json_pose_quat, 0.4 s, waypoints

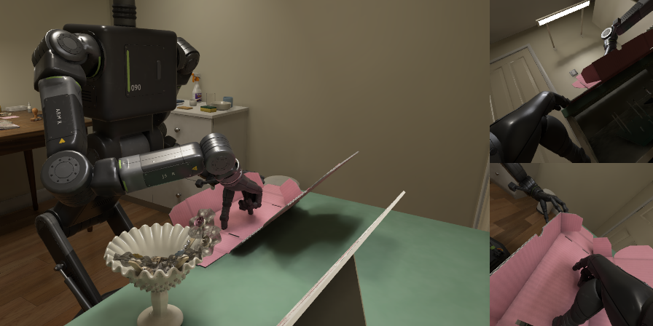R 424 -43 794, 1 1 -100, 8 100 1, 68, tips 16 -11 122, 15 100 125, 6 44 75, -10 40 66, -21 39 60. L 288 254 726, 83 -31 -47, -44 17 -88, 96, tips 15 12 123, 21 -104 125, 4 -106 125, -12 -107 122, -28 -104 102. Base. Camera 883 -808 1209, -48 83 -29, 86 51 3
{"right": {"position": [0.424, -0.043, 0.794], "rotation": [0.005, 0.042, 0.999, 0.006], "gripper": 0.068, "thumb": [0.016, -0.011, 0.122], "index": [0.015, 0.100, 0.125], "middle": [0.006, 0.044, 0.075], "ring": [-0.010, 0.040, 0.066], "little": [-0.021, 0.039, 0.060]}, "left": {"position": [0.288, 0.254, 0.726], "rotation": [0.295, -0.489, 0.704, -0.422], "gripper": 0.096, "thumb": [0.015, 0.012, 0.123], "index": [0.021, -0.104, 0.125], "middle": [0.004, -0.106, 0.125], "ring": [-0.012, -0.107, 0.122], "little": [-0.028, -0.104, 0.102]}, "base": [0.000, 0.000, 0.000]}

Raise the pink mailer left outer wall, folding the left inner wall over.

{"right": {"position": [0.421, -0.045, 0.785], "rotation": [0.000, 0.043, 0.999, 0.000], "gripper": 0.053, "thumb": [0.019, -0.009, 0.123], "index": [0.017, 0.091, 0.127], "ring": [-0.010, 0.040, 0.067], "little": [-0.021, 0.038, 0.061]}, "left": {"position": [0.329, 0.256, 0.712], "rotation": [0.314, -0.495, 0.685, -0.433], "index": [0.021, -0.105, 0.124], "middle": [0.004, -0.105, 0.125], "ring": [-0.013, -0.107, 0.122], "little": [-0.028, -0.105, 0.102]}}
